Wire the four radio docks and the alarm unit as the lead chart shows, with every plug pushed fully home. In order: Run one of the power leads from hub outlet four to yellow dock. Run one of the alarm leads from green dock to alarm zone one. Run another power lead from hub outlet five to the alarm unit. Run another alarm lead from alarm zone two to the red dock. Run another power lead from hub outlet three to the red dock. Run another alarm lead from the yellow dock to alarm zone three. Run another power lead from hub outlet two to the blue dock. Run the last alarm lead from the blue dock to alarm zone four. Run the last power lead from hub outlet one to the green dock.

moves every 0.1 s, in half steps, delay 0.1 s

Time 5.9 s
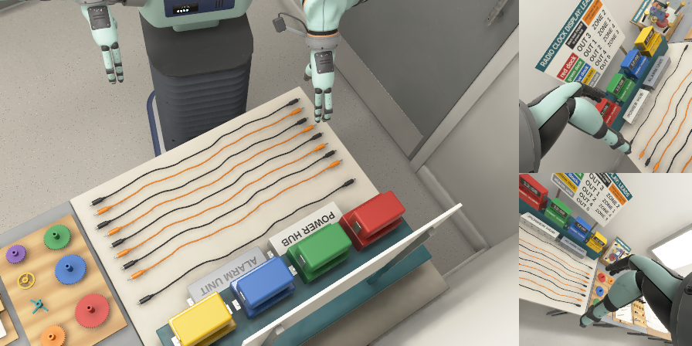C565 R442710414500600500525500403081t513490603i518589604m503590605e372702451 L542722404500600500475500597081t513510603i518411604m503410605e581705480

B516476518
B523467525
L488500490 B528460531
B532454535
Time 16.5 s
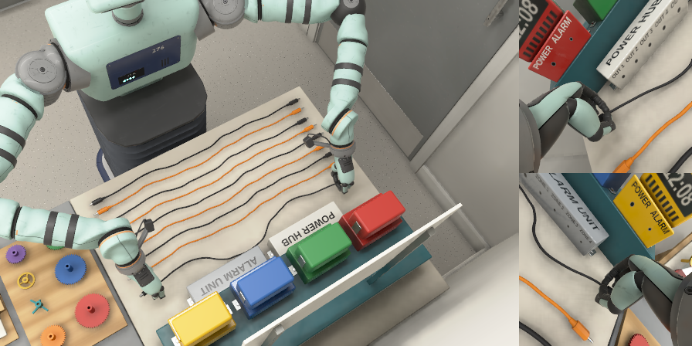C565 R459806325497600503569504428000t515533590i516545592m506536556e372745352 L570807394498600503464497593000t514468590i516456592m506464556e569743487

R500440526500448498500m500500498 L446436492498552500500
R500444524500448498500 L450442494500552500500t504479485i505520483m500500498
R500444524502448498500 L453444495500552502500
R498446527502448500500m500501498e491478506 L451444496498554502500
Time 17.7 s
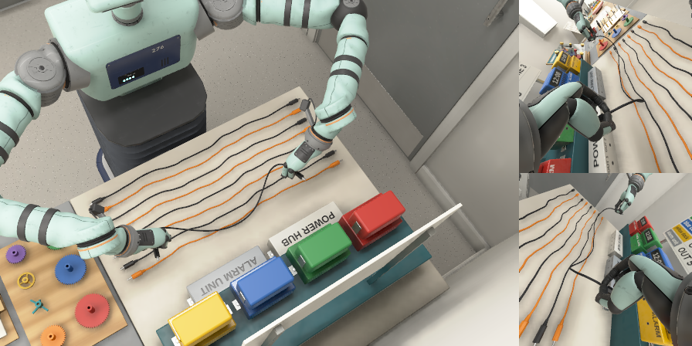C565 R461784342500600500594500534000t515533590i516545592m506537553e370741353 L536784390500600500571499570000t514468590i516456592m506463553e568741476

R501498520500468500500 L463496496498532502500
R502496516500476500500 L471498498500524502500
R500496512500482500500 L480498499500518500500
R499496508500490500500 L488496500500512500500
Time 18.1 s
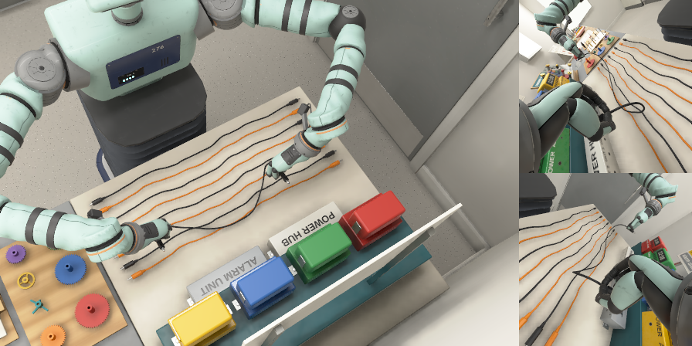C565 R462784346500600500586500552000t515533590i516545592m506537553e373742352 L530784389500600500584500555000t514468590i516456592m506463553e568743470

R499498504500496500500 L494498501
hold
hold
hold
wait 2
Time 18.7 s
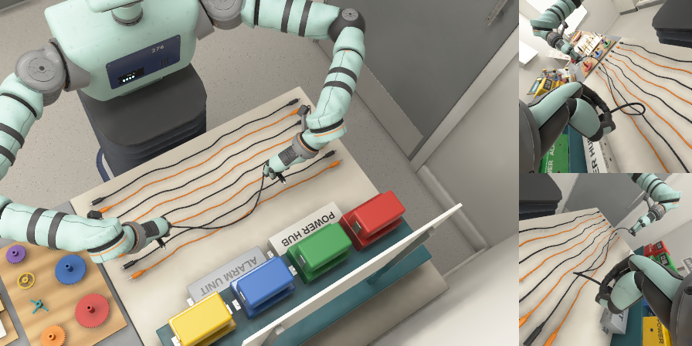C565 R462784346500600500585500553000t515533590i516545592m506537553e373742352 L529784389500600500585500553000t514468590i516456592m506463553e567743469

R525500482505502503500 L493504479507494503500
R552504459509504507500 L487516457511488508500
R568510441511506506500 L495548454511488508500
R569514435509506505500 L503576465507494505500
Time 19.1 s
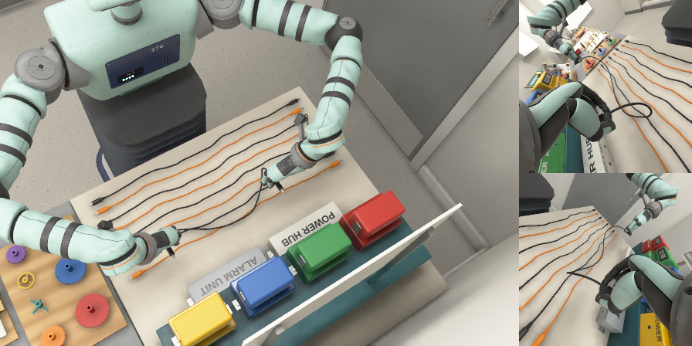C565 R473786336496600508586500550000t515533590i516545592m506537553e387745349 L528792381494600508581500558000t514468590i516456592m506463553e565746461

R557516440505502503500 L507588479502496502500
R543514449 L508584487
R530512459 L508572489498500498500
R519510469e558520511 L508558487e489532480
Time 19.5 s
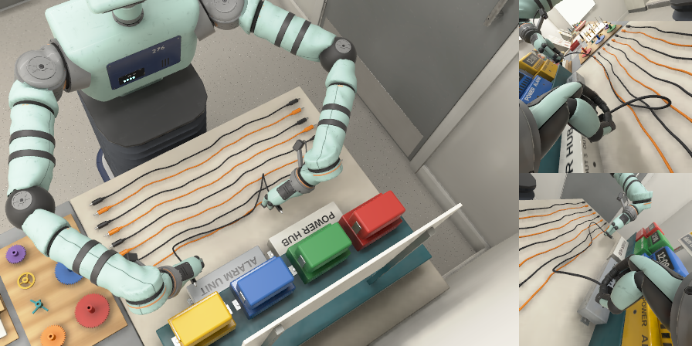C565 R481789326495599510586500550000t515533590i516545592m506537553e405748350 L530808377494599508581500559000t514468590i516456592m506463553e563757457

R513506478e546520511 L510542484
R508502487498502500500e534512509 L509526482
R505498491e528506508 L510510484
R503496493e526506508 L508500487
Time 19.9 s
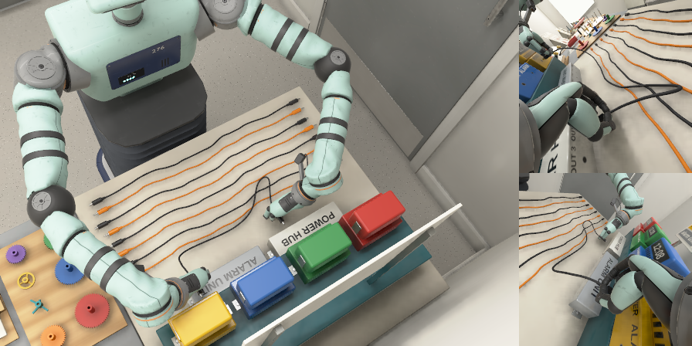C565 R484790322495599509587500550000t515533590i516545592m506537553e412751351 L532815373494599508581500559000t514468590i516456592m506463553e561761453

R501496496e526504508 L505496491
R502496498e524502508 L503496493
R502496498e523500506 L503496495
R502496498 L503496495
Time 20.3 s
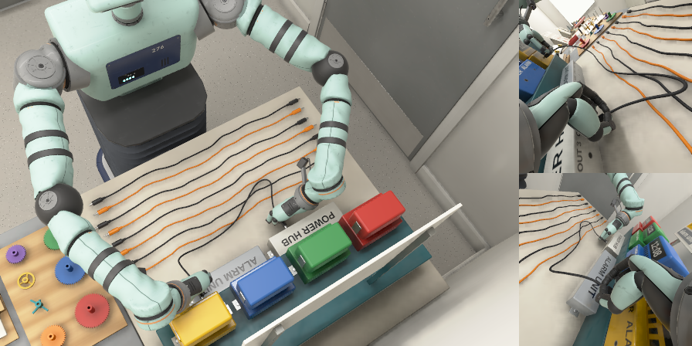C565 R484790320495599509587500550000t515533590i516545592m506537553e415751352 L533815371494600508581500559000t514468590i516456592m506463553e560761451

R502494498 L503496493
L503496493
hold
hold
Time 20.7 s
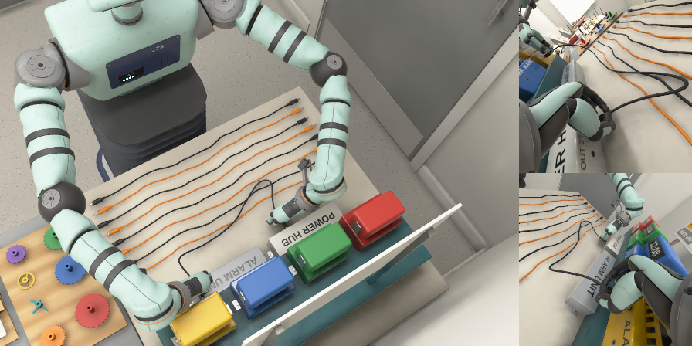C565 R485790320495600509587500550000t515533590i516545592m506537553e416751353 L534815370494600508581500559000t514468590i516456592m506463553e559761450

hold
R502494498495500497500 L503494495495500497500
R503490495491500495500 L505490493493500495500
R505488491491500495500 L507488491491500493500
R506490487491500495500 L510492486491500493500t503480486i504519484
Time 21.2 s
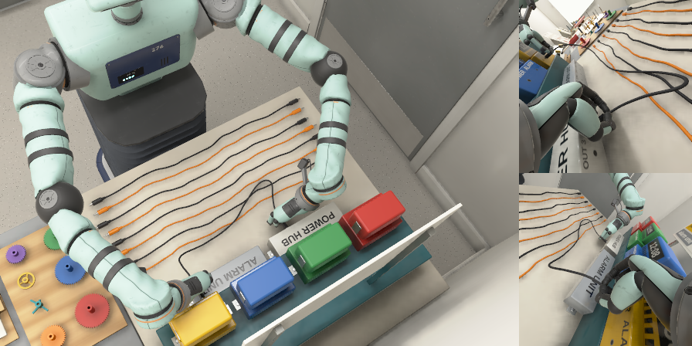C565 R485789320497600504587500550000t515533590i516545592m506537553e415751352 L534814370497600504581500559000t515468590i516456592m506463553e560761451

R508492487493500495500 L512494484493498495500
R508496485495500497500 L512496484495498497500t503479485i505520482
R506498489 L508496489
hold
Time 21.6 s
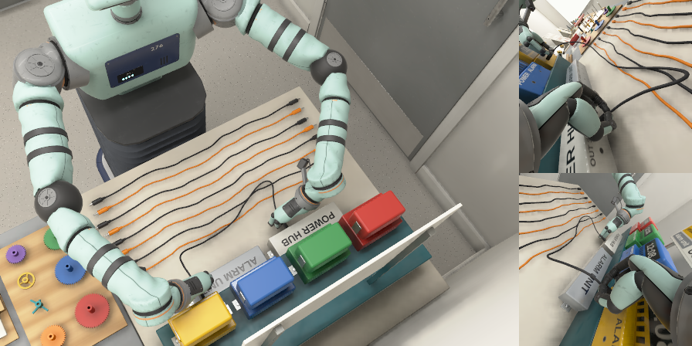C565 R486789318499600500587501550000t517533590i516545592m506537553e415751352 L535814368500600500581500559000t516468590i516456592m506463553e560761451

R501494496 L505494493
R498494500 L502496498
L500494500
hold
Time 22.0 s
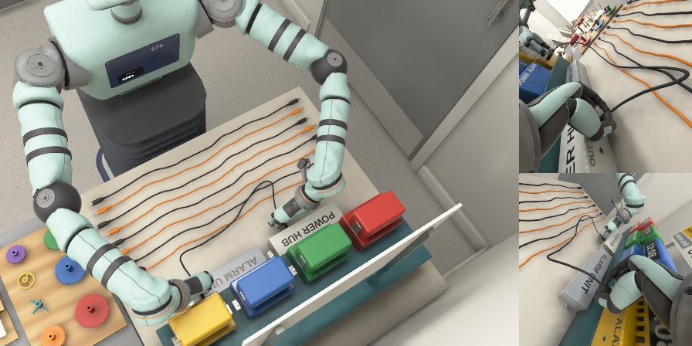C565 R486789318499600500587501550000t517533590i516545592m506537553e413751352 L535814368500600500580500559000t516468590i516456592m506463553e560761452

R498494500 L502494498
L502494498
hold
hold
Rt501519487i504481485m500500501 L500494500t502480486i504518484
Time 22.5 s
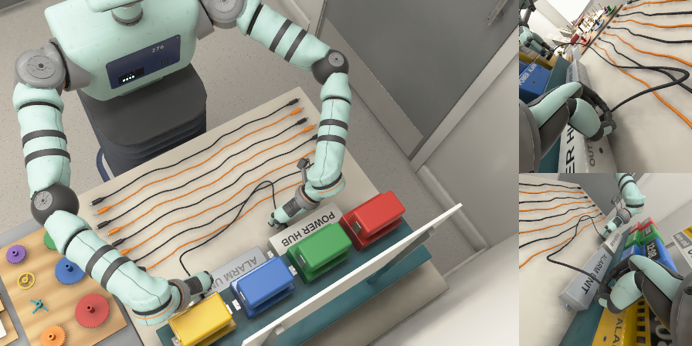C565 R486789318499600500587500550000t516533590i516545592m506537553e413751352 L535814368500600500580500559000t516468590i516456592m506463553e560761452

R498494502t500509494i502491492m500499504 Lt501489493i502508492m500500504
Rt499498499i500503498m500500505 L498494500t499502499i499496498m500500506
R498494502500500498500t499493501i499508499m500500505 Lt499506501i499491500m500499507
R496496503t498493501i498508500m500500505 L498494502t499507501i499491500m500500503
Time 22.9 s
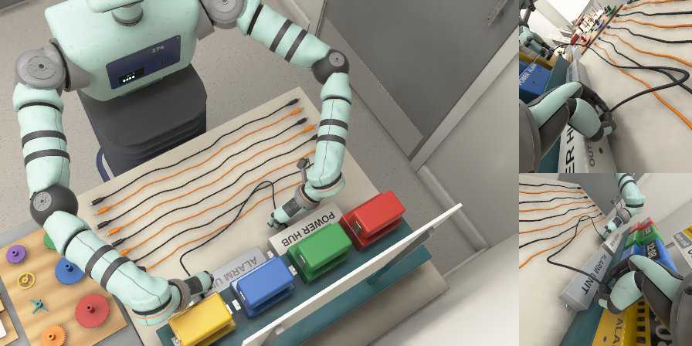C565 R486788318500600500587500550000t516530590i516548591m506537558e412751351 L535813368500600500580500560000t515470590i515452591m506463558e560760452

R495494507i499506501m500500505 L497492505m500500502
R487474520500502500500t499498500 L492470511t500502500i500498500m500501503
R474458539500506500500i500499500 L485442523500496500500
R454466566500512500500i500499500 L472424543500486500500
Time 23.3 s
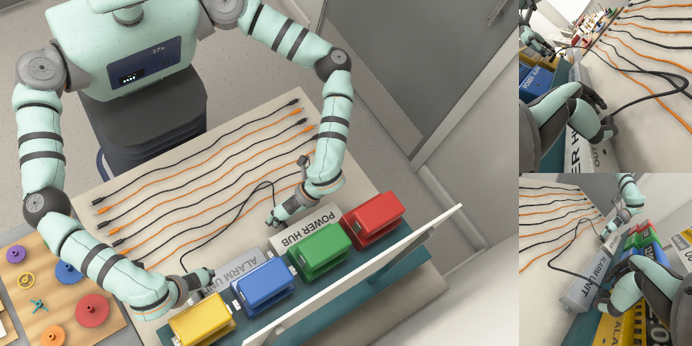C565 R482783324500600499588500547007t514525591i515553592m506537562e404750350 L533805372500600500579500562007t515475591i515446592m506463562e562757455

R439484589500516500500 L465420558500478500500
R431496592502524500500 L484434565502468500500
R432504582504532501500e392486511 L512456565502458502500
R443512547504540501500 L539480557502454502500
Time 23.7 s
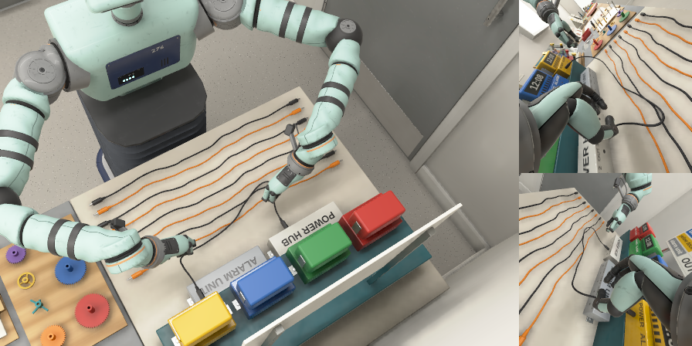C565 R470783340500600499595501531007t514525591i515553592m506537562e379749350 L531794383501600500563500578007t515475591i515446592m506463563e568745470

R455518511502546502500 L556496550502452502500
R464522491502550502500 L564504545502452502500
R465522485502552502500 L564504545502452502500
R465522483502552502500 L560504547502452500500
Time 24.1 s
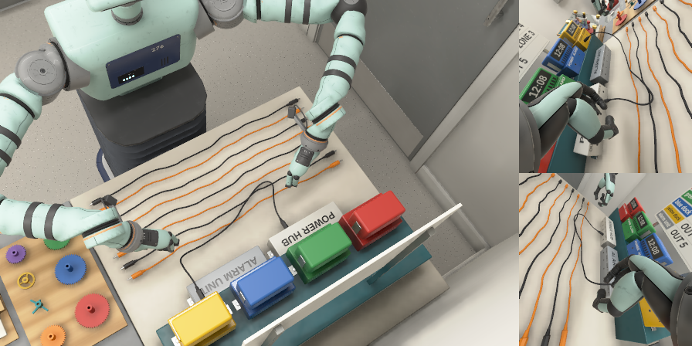C565 R460789340498600501599502489007t514525591i515553592m506537562e367746354 L547795395499600501526499597007t515475591i515447592m506463563e569740486

R465520483500552502500 L560502547502452500500
R465520483500552502500 L560502545502452500500
R465522483500552500500 L560504545502450500500
R467524483500550500500 L560508545502452500500
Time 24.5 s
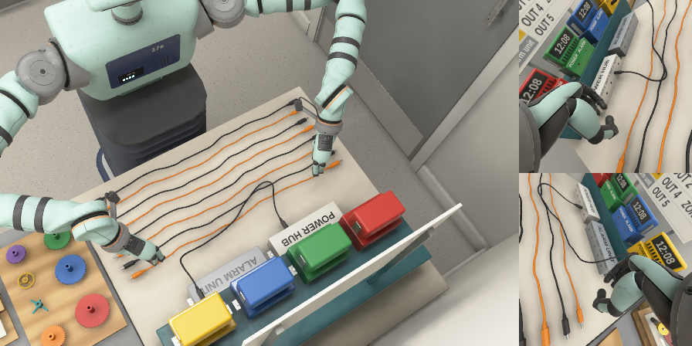C565 R454793336498600502590502456007t514525591i515553592m506537562e360744356 L559796403498600502493498600007t515475591i515447592m506463563e567736497

R467526483500550502500 L557512544502454498500
R471528484500548502500 L552520536502458498500
R475532486500542502500 L545528531502462500500
R480530489500536502500 L536528525502468500500
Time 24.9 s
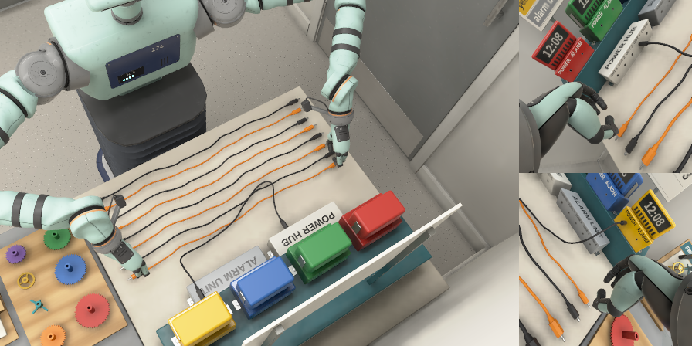C565 R447800333498600503568504427007t514525591i515553592m506537562e358745357 L570801411498600502462497592007t515475591i515447592m506463563e566735503

R483526493498530500500 L527524520502474498500
R487520494498522500500 L521518517502480498500
R489514496500514500500 L514512514500486500500
R494506499500508500500 L507504507500492500500
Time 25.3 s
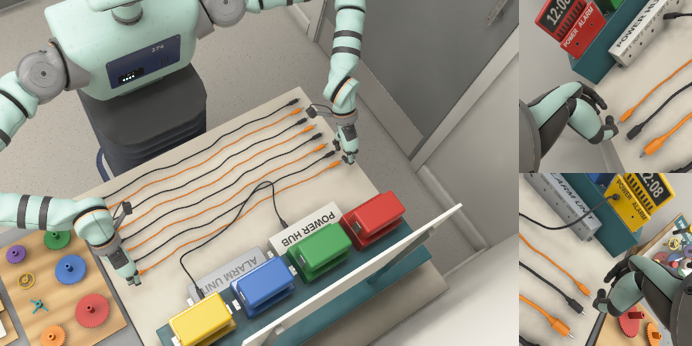C565 R445806331498600503555504416007t514525591i515553592m506537562e359748357 L576806415497600503448496585007t515475591i515447592m506463563e566736504

hold
hold
hold
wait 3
R516514510 L482512489e505504481
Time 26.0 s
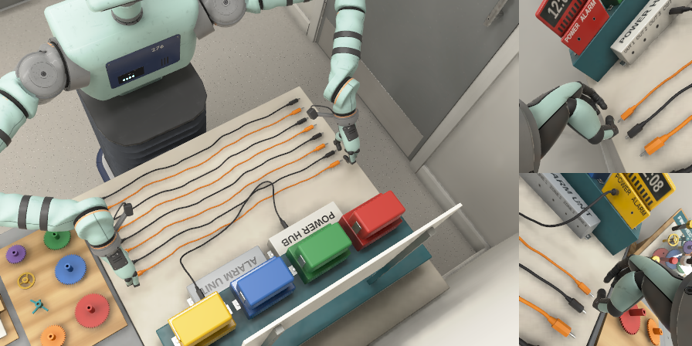C565 R445806331498600503553503416007t514525591i515553592m506537562e359748357 L576806415498600503447496584007t515475591i515447592m506463563e566736504

R531530517 L468530477e511518466
R531540515 L470538474
R522540513 L479540483
R509534509500500500500e518518497 L487536494
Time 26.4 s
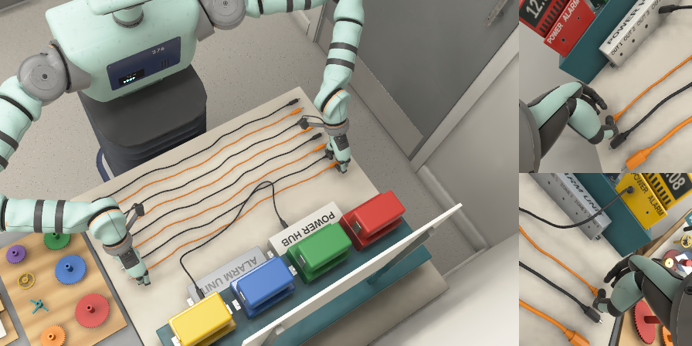C565 R451814334498600503553504415007t514525591i515553592m506537562e365755354 L571814410498600503447496584007t515475591i515447592m506463563e568741497

R501526506 L492528501
R498514502 L496512503
hold
hold
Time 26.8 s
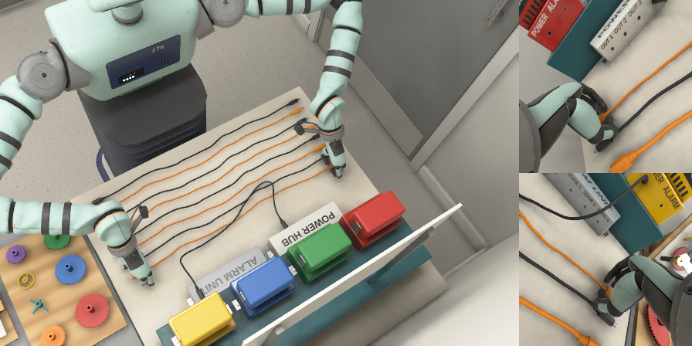C565 R451818334498600503553504415007t514525591i515553592m506537562e366757354 L570818410498600503447496584007t515475591i515447592m506463563e568743496

hold
R498496502t501500500
hold
Rt500504500i500495500 Lt500495500i500504500
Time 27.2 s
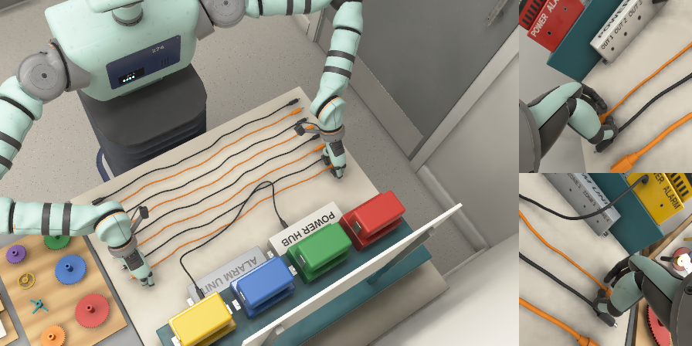C565 R451818334498600503553504416007t515525591i515553592m506537562e366757354 L570818410498600503447496584007t515475591i515447592m506463563e568743496

Ri501495500 Lt500494500i500505500
Ri501495500 Li500505500
Rt500503500i501495500 Li501505500
Ri500495500 Lt500498500i501505500
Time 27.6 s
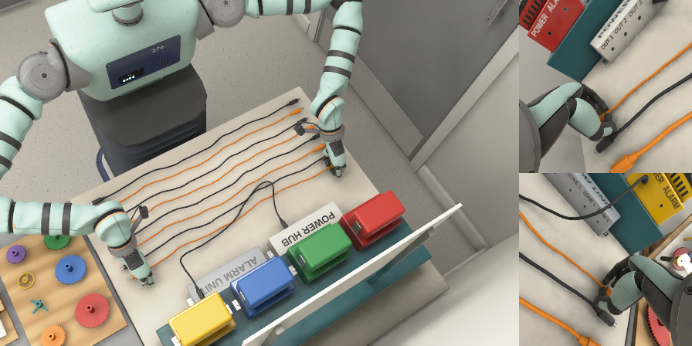C565 R451818334498600503553504416000t514529591i516547592m506537562e366757354 L570818410498600503447496584000t515469591i515452592m506463563e568743496

Rt500503500i500495500 Lt500498500i501505500
Rt501505497i501495496m500500499 Lt501496497i501505497m500500499
Rt501507496i502493495m500500498 Lt501494496i501507495m500500498
R503488506500496500500t501505497i501494496m500500497 L492488499500504500500i501507496m500500497
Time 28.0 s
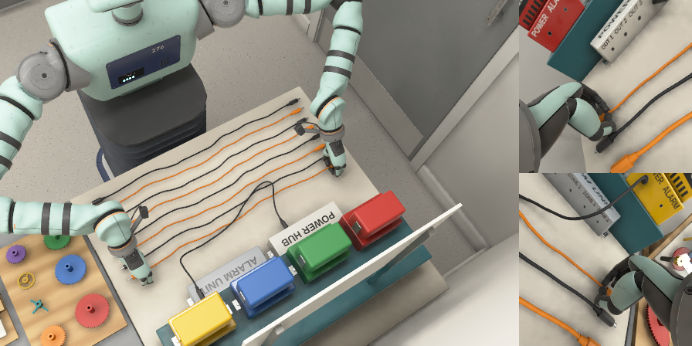C565 R451818334498600503553504416000t515531590i516545592m506537562e366757354 L570818410498600503447496584000t515469590i516455592m506463562e568743496

R514462514500488500500t501506498 L478464489500512500500t500493497i501507496
R523440521500478500500t501506497i500493496m500500498 L467440483498522500500i502508496m500500498
R524430525500464498500t501507497 L461430484498536500500t501492496i502508495
R522432523500452498500 L461432486498546500500
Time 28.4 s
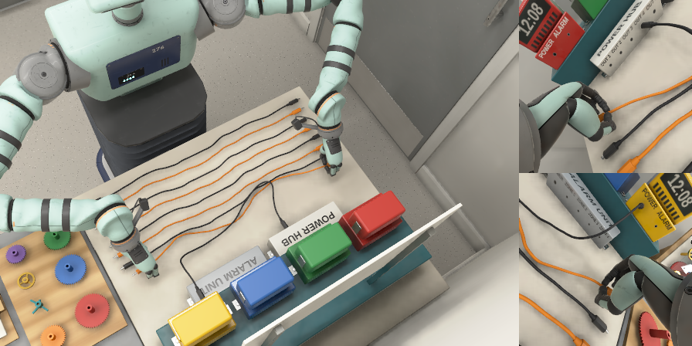C565 R456806338498600502571503429000t515531590i516544592m506537559e367751354 L563806406498600503466497594000t515468590i521456592m506463559e568738497

R519438519500448498500t501508496i502492495m500500499 L467438485498550500500t501491495i498508494m500500499
R517442518500450498500 L472442486498552500500
R515444516500450498500t501509495i502490494 L472444488498552500500t502490495i498509495m500500499
R515446518502448498500 L470444489500552500500i501511493m500500499
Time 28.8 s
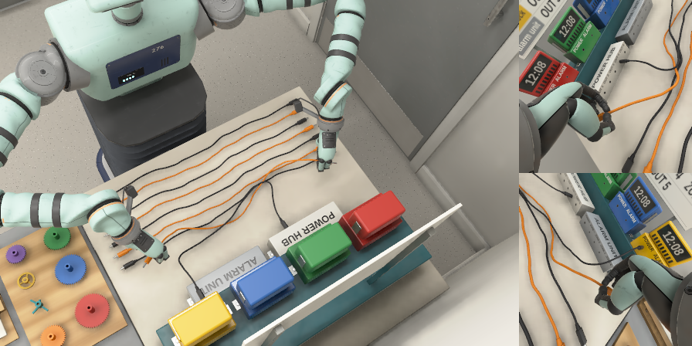C565 R460795341498600501590502457000t515531590i516544592m506537558e366746354 L557795404500600502499498600000t513468590i516455592m506463558e567734497

R515448518502448498500t501510495m500500499 L470448489500552502500t503489494
R515454518500448498500t501511494i502489492 L470454487498552502500t503488494i503512492m500500499
R517464520500448498500 L469464485498552500500
R519476519500448500500t502512494i502488492m500500499 L467474485498552500500t503487493i503513491
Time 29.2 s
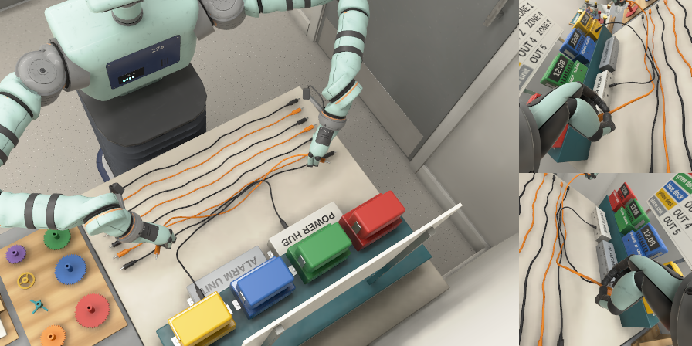C565 R464786345499600500600501495000t514531590i516544592m506537557e368744353 L551786401500600501538499593000t514468590i516455592m506463557e568734493

R521484519500448500500 L465484485498552502500
R520490521500450498500t502513493i502487491 L467490485500550500500t503486492i503514490m500500499
R517494520500456498500t502514492i503486490 L470494487500544500500
R515498518500462498500 L472496488498540500500t503485491i503515489
